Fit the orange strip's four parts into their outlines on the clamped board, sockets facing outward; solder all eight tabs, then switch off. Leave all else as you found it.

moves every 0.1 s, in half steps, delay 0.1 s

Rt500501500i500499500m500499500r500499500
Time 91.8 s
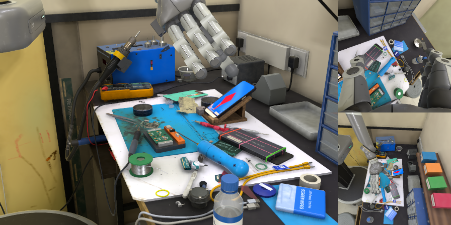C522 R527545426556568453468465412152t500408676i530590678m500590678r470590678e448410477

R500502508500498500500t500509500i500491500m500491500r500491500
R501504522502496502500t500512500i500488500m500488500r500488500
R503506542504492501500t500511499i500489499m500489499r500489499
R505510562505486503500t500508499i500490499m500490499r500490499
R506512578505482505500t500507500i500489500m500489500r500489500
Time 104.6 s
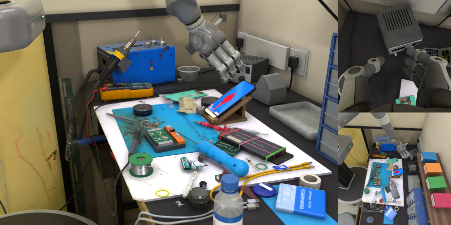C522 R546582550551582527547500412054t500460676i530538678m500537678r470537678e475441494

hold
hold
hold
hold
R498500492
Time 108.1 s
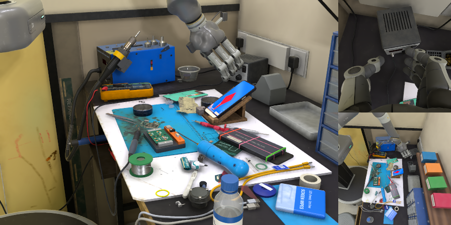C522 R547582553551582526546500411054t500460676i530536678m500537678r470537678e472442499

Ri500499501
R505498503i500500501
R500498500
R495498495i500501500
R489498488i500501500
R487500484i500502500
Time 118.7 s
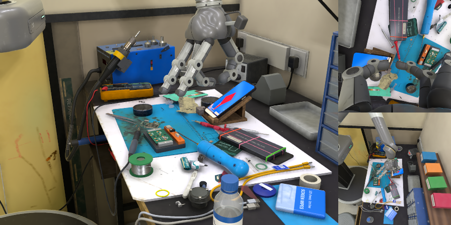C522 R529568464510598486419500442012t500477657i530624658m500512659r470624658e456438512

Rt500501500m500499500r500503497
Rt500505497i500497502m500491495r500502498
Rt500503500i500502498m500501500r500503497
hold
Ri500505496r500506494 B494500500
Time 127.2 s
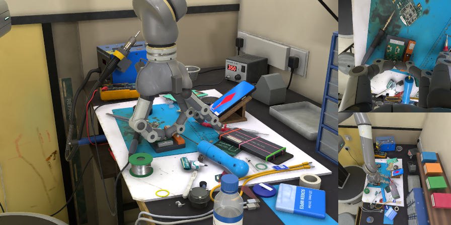C522 R499590439502600501586498551000t500487658i530616664m500510659r470620661e459450495

R498490500i500505496r500502499
R498486500500490500500
R496488501500472500500
R496494503500458500500r500501499
R495498503500448500500r500498501e497502507
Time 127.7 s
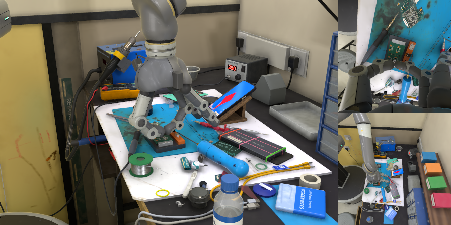C522 R499587439501600501580498560000t500487657i530619662m500510659r470619662e458448495

R495500503500442500500
R495500503500438500500
R493500506500438500500i500501499
R493500506500440500500
R495500505500440500500
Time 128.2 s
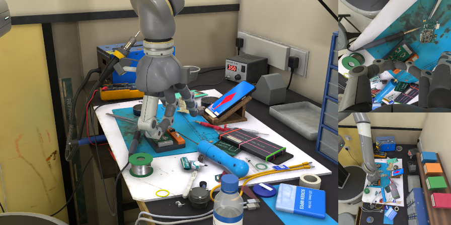C522 R497587440501600502536498593000t500487657i530619662m500510659r470617663e457447496

R495500503500440500500
R495500503500440500500e496504509
R495500505500440500500
R495500505500440500500
R495500503500440500500
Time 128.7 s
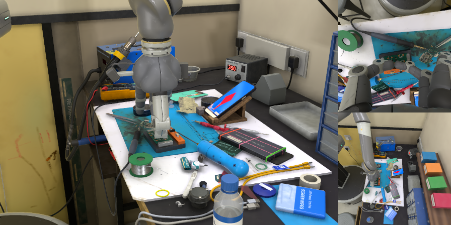C522 R496587441499600502478498598000t500487657i530617663m500510659r470617663e456448497

R493500504500440500500
R493500506500440500500
R495500505500440500500
R495500503500440500500e494502511
R493500504500440500500
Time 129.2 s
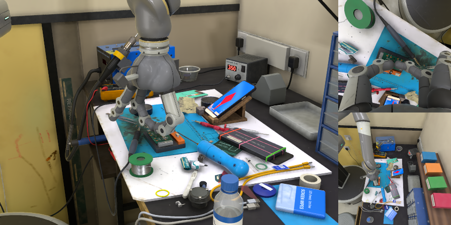C522 R494587443498600501428498569000t500487657i530617663m500510659r470617663e455447497

R493500506500440500500
R495500505500440500500
R495500505500440500500
R495498505500440500500
R495498503500440500500e494500509
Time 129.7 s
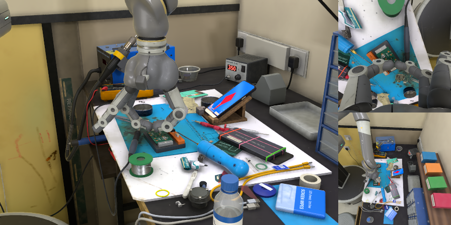C522 R492587444498600500402498517000t500487657i530617663m500510659r470617663e454447499

R495500503500444500500
R495504505500450500500
R495506503500462500500
R496508501500478500500
R498508500500490500500
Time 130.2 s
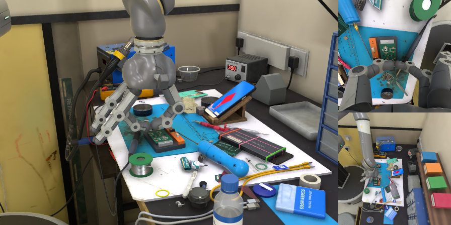C522 R491588445498600499405498468000t500487657i530617663m500510659r470617663e453447501

R500506500
hold
hold
hold
R500502500
R500506498
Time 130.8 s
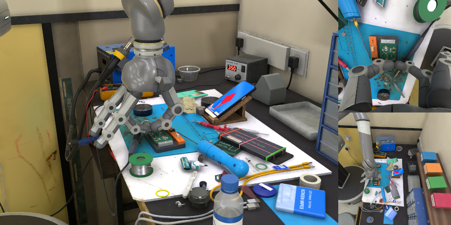C522 R491589445498600499407498464000t500487657i530617663m500510659r470617663e453447501

hold
R500502500
hold
hold
hold
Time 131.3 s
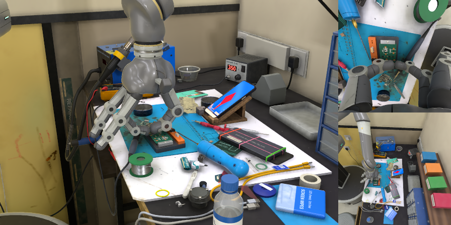C522 R491590445498600499407498464000t500487657i530617663m500510659r470617663e454448501

R500502500
hold
hold
hold
hold
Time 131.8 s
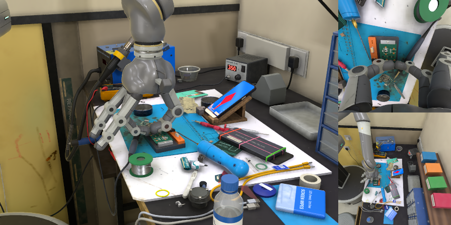C522 R491590445498600499407498464000t500487657i530617663m500510659r470617663e454448500

hold
hold
hold
hold
hold
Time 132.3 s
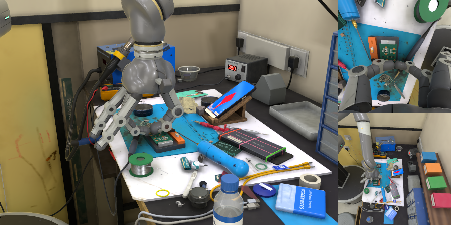C522 R491590445498600499407498464000t500487657i530617663m500510659r470617663e454448500

hold
hold
hold
hold
hold
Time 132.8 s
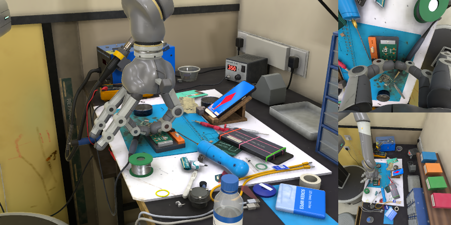C522 R491590445498600499407498464000t500487657i530617663m500510659r470617663e454448500

hold
hold
hold
hold
hold
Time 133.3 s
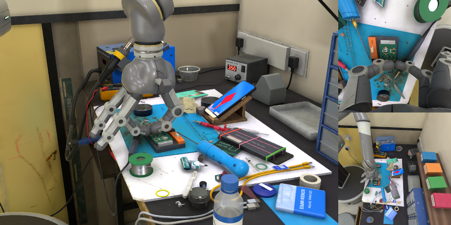C522 R491590445498600499407498464000t500487657i530617663m500510659r470617663e454448500

hold
hold
hold
hold
hold
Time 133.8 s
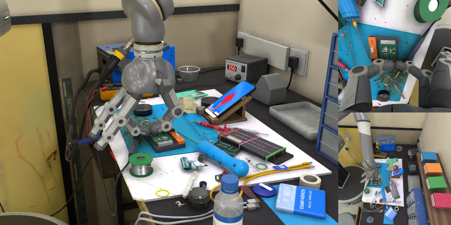C522 R491590445498600499407498464000t500487657i530617663m500510659r470617663e454448500

hold
hold
hold
hold
hold
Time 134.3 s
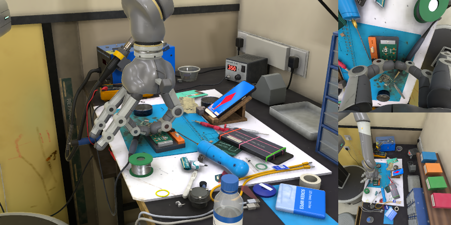C522 R491590445498600499407498464000t500487657i530617663m500510659r470617663e454448500

hold
hold
hold
hold
hold
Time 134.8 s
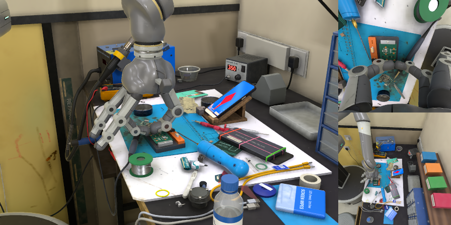C522 R491590445498600499407498464000t500487657i530617663m500510659r470617663e454448500

hold
hold
hold
hold
hold
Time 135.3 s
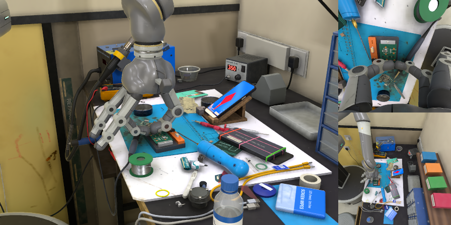C522 R491590445498600499407498464000t500487657i530617663m500510659r470617663e454448500

hold
hold
hold
hold
hold
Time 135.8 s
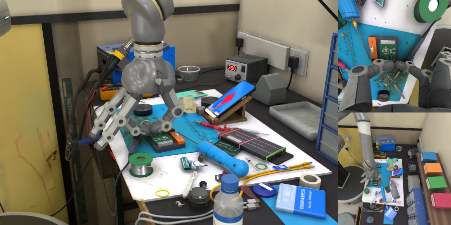C522 R491590445498600499407498464000t500487657i530617663m500510659r470617663e454448500

hold
hold
hold
hold
hold
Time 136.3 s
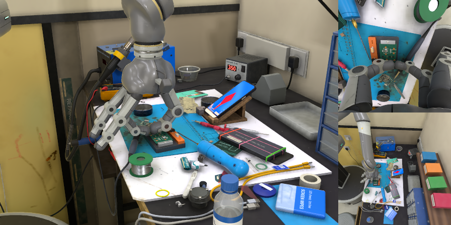C522 R491590445498600499407498464000t500487657i530617663m500510659r470617663e454448500

hold
hold
hold
hold
hold
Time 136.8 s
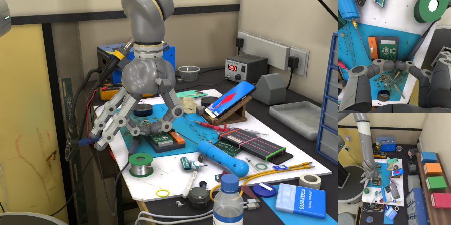C522 R491590445498600499407498464000t500487657i530617663m500510659r470617663e454448500

hold
hold
hold
hold
hold
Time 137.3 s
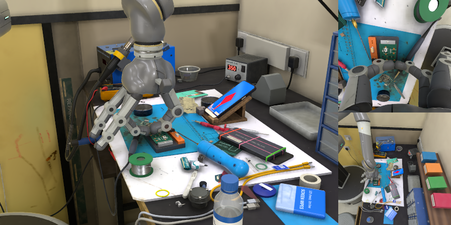C522 R491590445498600499407498464000t500487657i530617663m500510659r470617663e454448500

hold
hold
hold
hold
hold
hold
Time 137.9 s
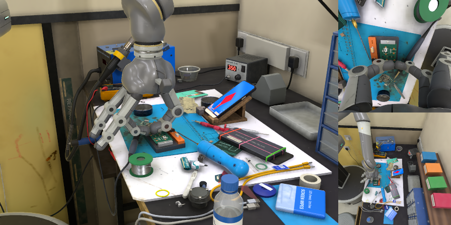C522 R491590445498600499407498464000t500487657i530617663m500510659r470617663e454448500

hold
R500494500
R500488500t500501500i500502498m500498499r500498502
R500484500i500499500m500497499r500495504
R500484500i500499501r500494504
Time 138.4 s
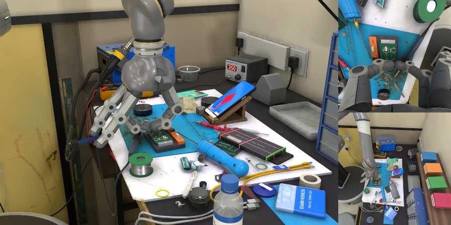C522 R491588445498600499407498464000t500487657i530617664m500509659r470617663e453447501

R500490500t500501500i500499500r500492505
Rm500499500r500494504
Ri500502499r500498502
Ri500497502
Ri500496503r500501499
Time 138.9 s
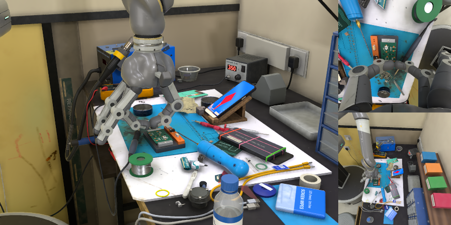C522 R491586445498600499407498464000t500488657i530615665m500508659r470609669e452446501

Ri500497502
R502498500i500499501r500501499
R514498497i500503498m500500499r500505497
R527498494t500498500i500509493m500503500r500510493
R549496488t500497501i500511491m500504501r500512491
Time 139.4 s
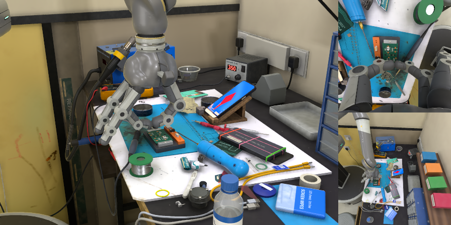C522 R493586445498600499407498464000t500488657i530613667m500509659r470612667e453446500

R564494485i500510491m500504501r500511491e523524491
R555496489e519522492
R535496493i500503497
R518496496
hold
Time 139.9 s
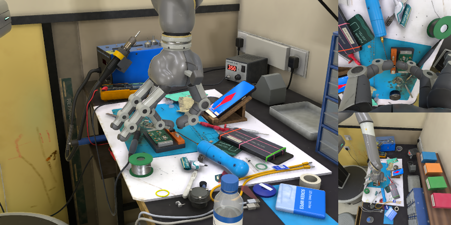C522 R506585442498600499407497464005t500485658i530624657m500513660r470624657e457450498

hold
R500500500
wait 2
R500508500
R500516500
R500520500
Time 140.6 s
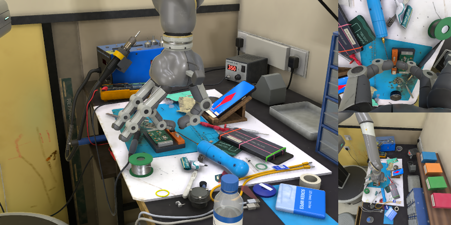C522 R506586442498600499407498464005t500485658i530624657m500513660r470624657e458451497

R500516500
R500510500
hold
hold
hold
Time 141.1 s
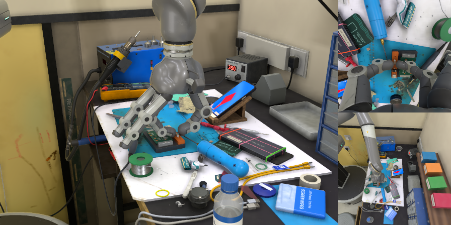C522 R506589442498600499407498464005t500485658i530624657m500513660r470624657e460453497

hold
hold
Rt500505500m500495500
hold
Rt500505500m500495500
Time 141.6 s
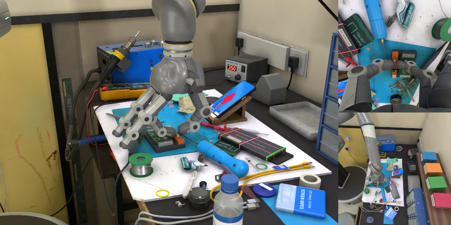C522 R506589442498600499407498464004t500485658i530624657m500513660r470624657e459453497

Rt500500499m500499499
Rt500502498i500498502m500496497r500496504
Ri500495505m500495497r500493506
Ri500493506
Ri500492506r500492506
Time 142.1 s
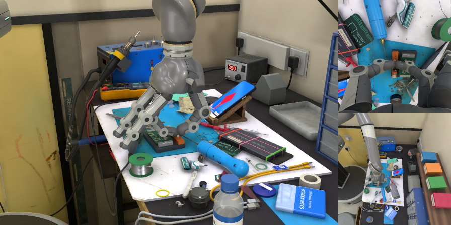C522 R506589442498600499407498464000t500488658i530623658m500509660r470622660e459453497

Rt500503498i500492506r500492506
R500498500i500492506r500492506
R500496500i500492505r500492505
R500492500i500492505r500492505
R500492500i500492505r500494504
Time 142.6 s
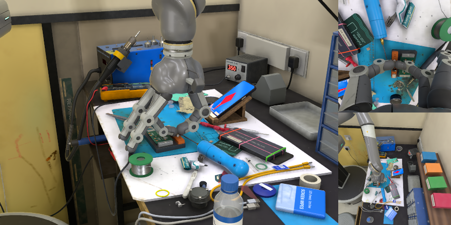C522 R506589442498600499407498464000t500488658i530611668m500509660r470610668e459453497

R500492500i500493504r500493504
Ri500494503r500496502
Ri500496502
Rr500498501
hold
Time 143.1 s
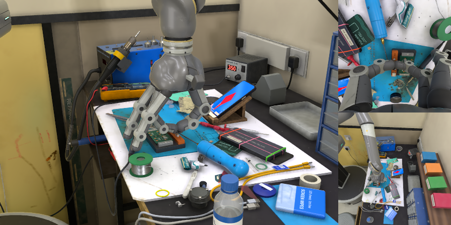C522 R506587442498600499407498464000t500489657i530601673m500508659r470601673e459452497

hold
hold
Rt500501499i500503498m500498499r500503498
R500498500i500505497r500505497
R500494498t500499500i500510495m500501500r500510494
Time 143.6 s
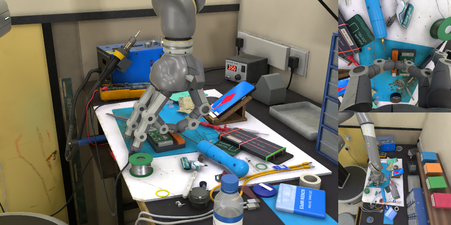C522 R506587442498600499407498464000t500489657i530600673m500508659r470600674e459452497

R500488500t500495500i500513492m500506500r500515490
R499484513t500492501i500516489m500509501r500518487
R499482523i500515489r500515488
R498488521t500496500r500509493
R497494515
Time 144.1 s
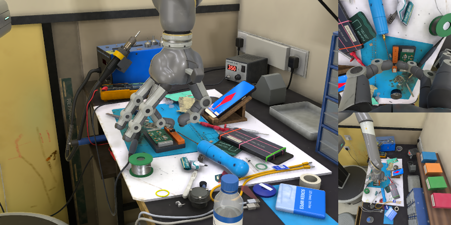C522 R506584444498600499407498464010t500482658i530619661m500516660r470620660e456449499

Ri500502498r500502499
R500498502
hold
hold
hold
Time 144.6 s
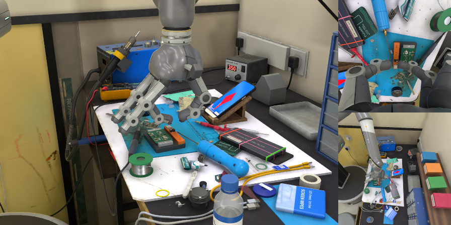C522 R506583446498600499407498464013t500481657i530625657m500517661r470625657e455449500

R500500500500508500500m500498499
R500502498500518502500t500502500i500496503m500495498r500498502
R497502496500534502500t500501500i500500501m500499499r500499500
R497500496500548500500t500502500i500498502m500497499r500498501
R497500495500556500500t500502501i500502498m500499501r500501499
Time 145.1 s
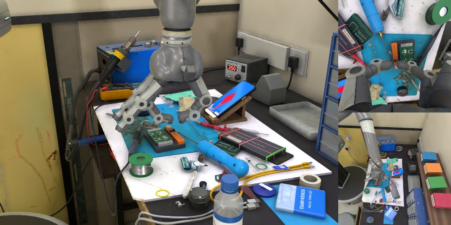C522 R505584446497600500401497483010t500482657i530623658m500515659r470622659e455449499

R497500495500560500500t500501500i500501500m500499500
R494502493500562500500t500502499i500495504m500496499r500501499e502506502
R494502493500560500500t500501500i500501499m500499500r500504496
R497502495500560500500t500502499i500497502m500497499r500501499
R497500495500560502500t500501501i500504497m500502501r500505496
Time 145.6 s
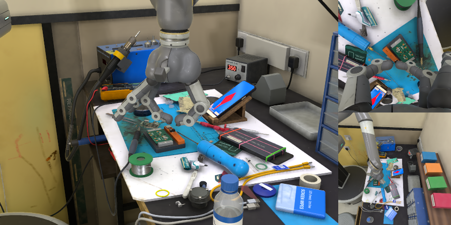C522 R504584444498600501409497540005t500484657i530622659m500512659r470619662e456450499

R495500495500562502500r500503497
R495502495500562500500m500502501r500505496
R497502495500560500500r500503497
R497500495500560500500
R497500495500562500500e502502500
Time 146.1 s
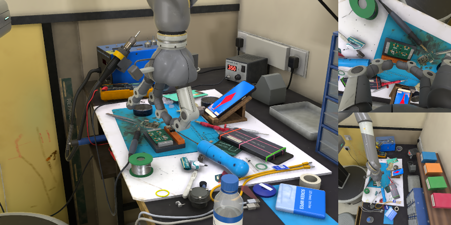C522 R503584443498600503447497585006t500484658i530625657m500513660r470624658e457449498

R495500495500562500500
R495502495500560500500
R495502495500560500500
R497500495500560500500
R497500495502560500500
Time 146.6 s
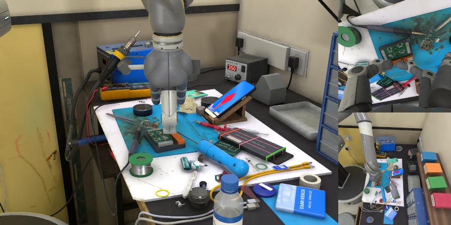C522 R502584442500600503505497600006t500484658i530625657m500513660r470625657e457449497

R497502495502562500500e500502502
R497502495500562500500
R495500495500560500500
R495500495500560500500
R497500495500560500500
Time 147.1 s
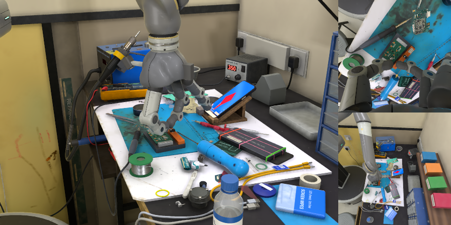C522 R501585440502600503560496580006t500484658i530625657m500513660r470625657e457448497

R497502496500560500500
R495502495500558500500
R495500495500552500500
R497500496500538500500e499504504
R500500498500524500500
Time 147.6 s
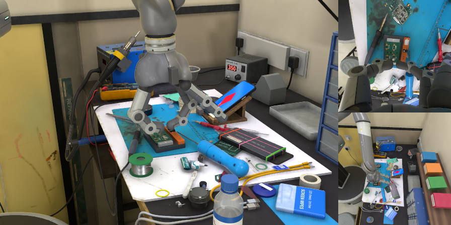C522 R500585439504600501593496537006t500484658i530625657m500513660r470625657e457447496

R500500498500512500500
hold
hold
hold
R500508502
R500518502
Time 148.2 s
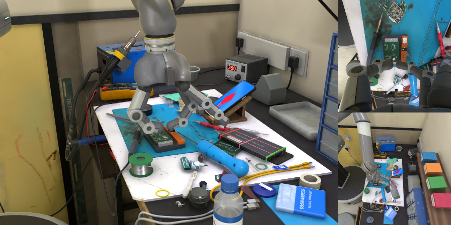C522 R500585438504600501595496530006t500484658i530625657m500513660r470625657e457448497

R500522500
R500518500
R498510500
hold
hold
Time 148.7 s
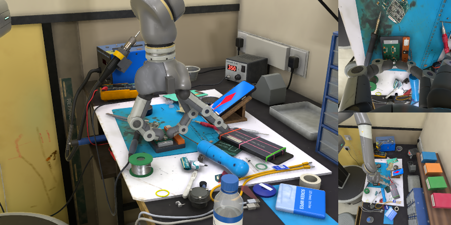C522 R500589439504600501595496530006t500485658i530625657m500513660r470625657e459451497

hold
Rt500505500m500495500
R498500500
Rt500505500m500495500
Rt500500499m500499500
Rt500500499i500497502m500498498r500496503
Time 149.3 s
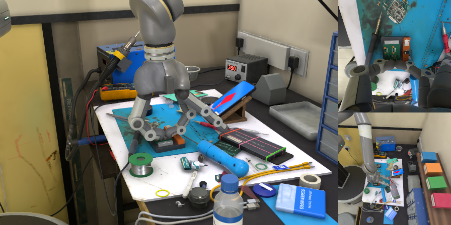C522 R499589439504600501595496530000t500489658i530625657m500510661r470625657e458451497

R500500500i500496504r500493506
Rt500501499i500495504m500497498
Ri500493505r500495504
Rr500495504
Rt500501500i500495504r500495503
